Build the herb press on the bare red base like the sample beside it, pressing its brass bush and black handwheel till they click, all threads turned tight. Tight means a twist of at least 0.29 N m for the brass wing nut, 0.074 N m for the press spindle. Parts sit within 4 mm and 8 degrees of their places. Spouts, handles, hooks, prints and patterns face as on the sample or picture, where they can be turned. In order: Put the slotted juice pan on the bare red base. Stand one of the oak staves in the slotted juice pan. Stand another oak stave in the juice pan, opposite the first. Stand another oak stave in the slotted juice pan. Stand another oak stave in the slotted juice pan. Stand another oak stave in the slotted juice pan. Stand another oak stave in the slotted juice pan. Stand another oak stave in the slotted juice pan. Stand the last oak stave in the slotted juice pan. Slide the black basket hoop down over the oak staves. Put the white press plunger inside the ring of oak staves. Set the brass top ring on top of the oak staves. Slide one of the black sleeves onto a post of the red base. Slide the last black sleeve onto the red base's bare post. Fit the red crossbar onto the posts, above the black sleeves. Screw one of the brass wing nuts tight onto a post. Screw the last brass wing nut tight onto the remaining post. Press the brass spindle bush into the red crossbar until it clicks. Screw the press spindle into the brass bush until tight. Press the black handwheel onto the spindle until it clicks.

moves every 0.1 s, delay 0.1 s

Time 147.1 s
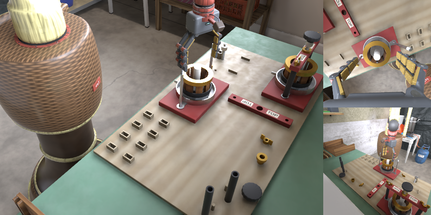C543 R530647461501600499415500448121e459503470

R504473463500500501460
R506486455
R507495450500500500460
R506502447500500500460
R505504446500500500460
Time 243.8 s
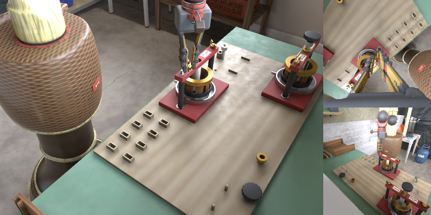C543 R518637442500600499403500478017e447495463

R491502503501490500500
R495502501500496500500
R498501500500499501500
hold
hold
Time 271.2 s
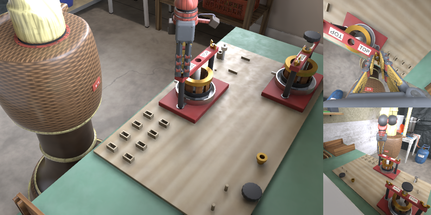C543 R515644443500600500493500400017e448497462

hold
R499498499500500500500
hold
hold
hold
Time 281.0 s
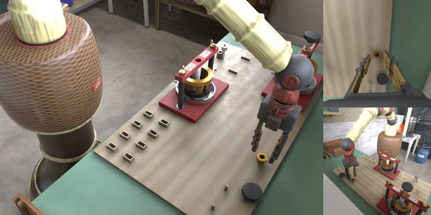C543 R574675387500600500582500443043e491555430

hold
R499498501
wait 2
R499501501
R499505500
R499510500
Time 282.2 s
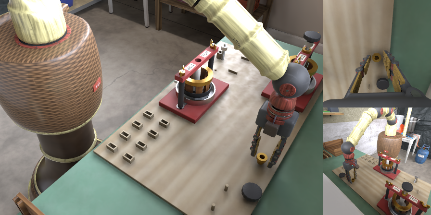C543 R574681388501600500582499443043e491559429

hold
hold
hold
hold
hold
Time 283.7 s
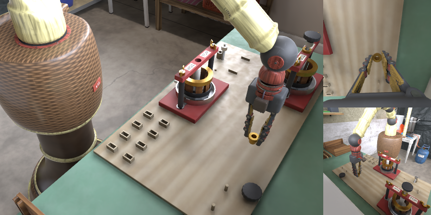C543 R567668400501600500582499443029e487542436

R476474540
R476474540
R475474541
R475474541
R475474541
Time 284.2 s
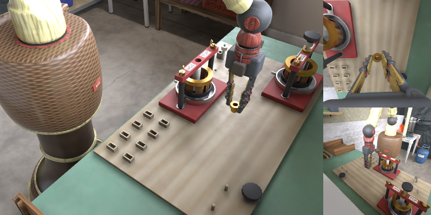C543 R554656422501600499582499443029e477522448

R476474540
R476474539
R476474540
R476475540
R475477540
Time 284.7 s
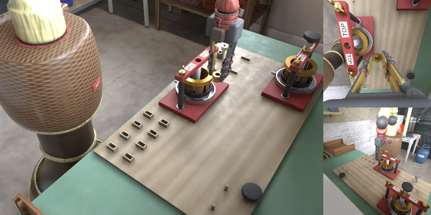C543 R542643443501600499582499443029e464506460

R475481539
R477486537
R481494530
R487499522
R493502512
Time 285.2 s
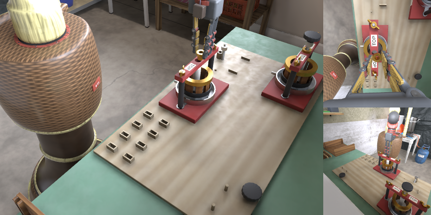C543 R530637462501600499582499443029e453497470

R496502504
R498501500
hold
hold
hold
hold
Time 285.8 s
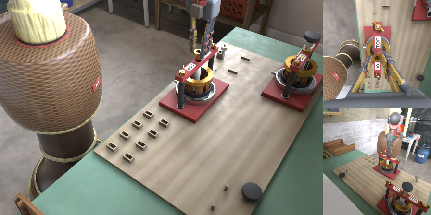C543 R529638464500600500582500443029e452497471

R499498499
R499498498
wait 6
R499499499
R499501498
R499503498
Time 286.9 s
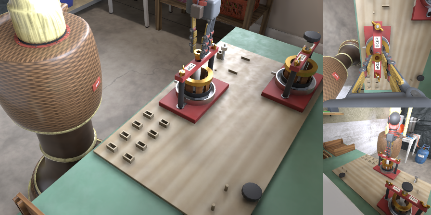C543 R529638463501600500582500443029e452497471

R499503499
R499503500
R499503500
R499503499
R499503499
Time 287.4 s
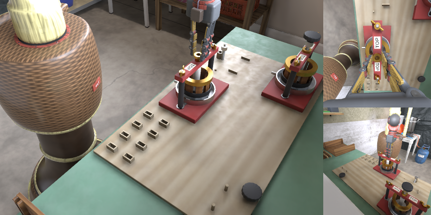C543 R530641463500600500582500443029e454498471

R499503499
R498503500
R498503500
R498503499
R499502499
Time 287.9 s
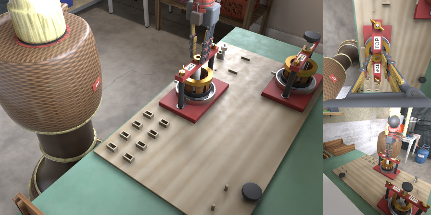C543 R530644463501600500582499443029e455500471

hold
R499498500
hold
hold
hold
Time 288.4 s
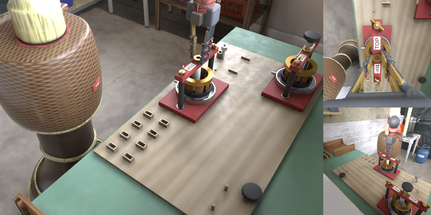C543 R530644463500600500582500443029e456500471

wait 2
R499501499
R499503499
R499506499
R498508499
hold
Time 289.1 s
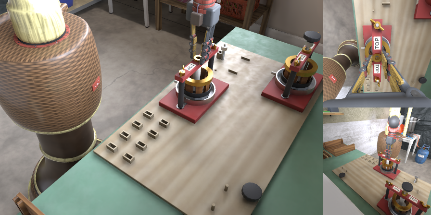C543 R530644463501600500582499443029e456500471

hold
R499507500
hold
hold
R499504500
R499502500
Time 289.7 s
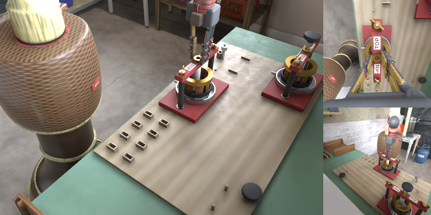C543 R530644463501600500582500443029e457501471

R499499500
R499497500
R499496500
hold
R499495500
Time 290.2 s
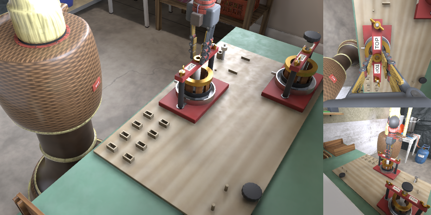C543 R530644463500600500582500443029e456500471

hold
hold
R499496500500500500511
hold
hold
R499497500
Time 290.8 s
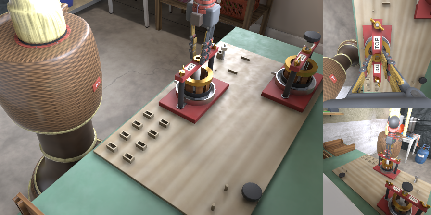C543 R530644463501600500582500443029e456500471

hold
hold
hold
hold
hold
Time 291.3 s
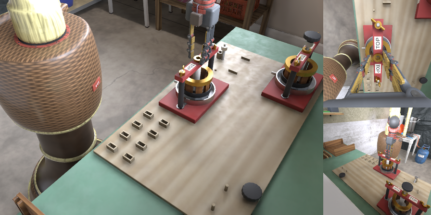C543 R529644463500600500582500443040e456500471

hold
R500491499
R500486500
R504477504500496499500
R505477511500490500497
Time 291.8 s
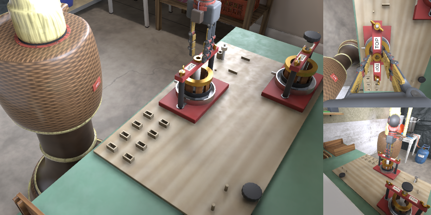C543 R530641463500600500582500443040e455499471

R512481522500481500500
R517489532500473500500
R523496540500466500500
R525500544500463500500
R525505546501462500500
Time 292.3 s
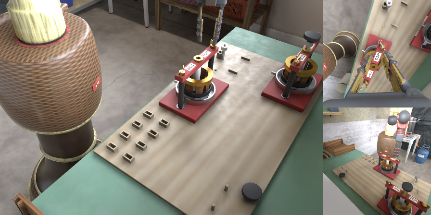C543 R539635479500600500599500485037e456498477

R524508545501462500500
R523515543501463500500
R522521541501465499500
R522527540501466499500
R522529539501467499500
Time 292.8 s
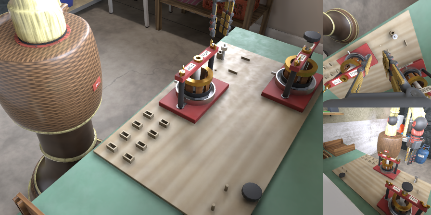C543 R552643503500600500587500550037e468508488

R521531539501467500500
R520529537501469499500
R516526530501474499500
R512521522501481499500
R507513511501489499500
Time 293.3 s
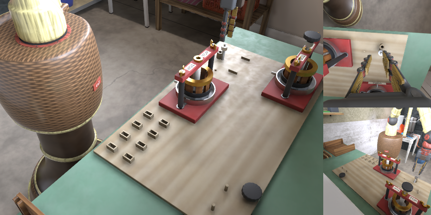C543 R563659522499600499548501587037e481524499

R502506504501495499500
R500501500
hold
hold
R499503500
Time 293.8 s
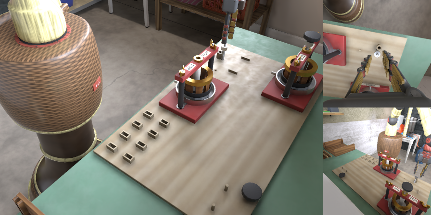C543 R564662524500600500542500591037e484528501

R499508500
R498513500
R499515499
R499517499
R499518499500500499479
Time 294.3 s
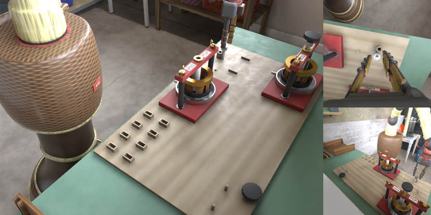C543 R564668524500600500542500591037e485532502

R498513500
R499505500
hold
hold
hold
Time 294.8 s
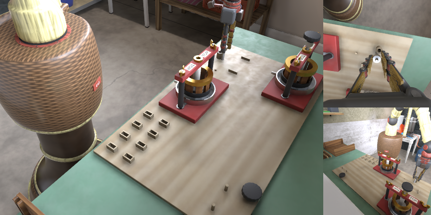C543 R564673524500600500542500591025e487535502

hold
hold
R498493499
R498486499500500500490
R499473499
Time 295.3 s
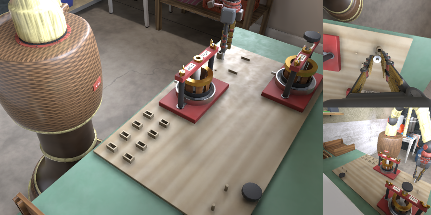C543 R564672524500600500542500591023e487535502

R498462497500498500500
R494454491500493500500
R489452483500487501500
R485454474500479501500
R481458467500474501500
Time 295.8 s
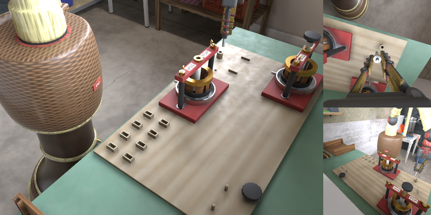C543 R561652519500600500529500596023e480522499

R479460463500471500500
R478461461500469500500
R477462461499468501500
R477463460499468501500
R476468459499467501500
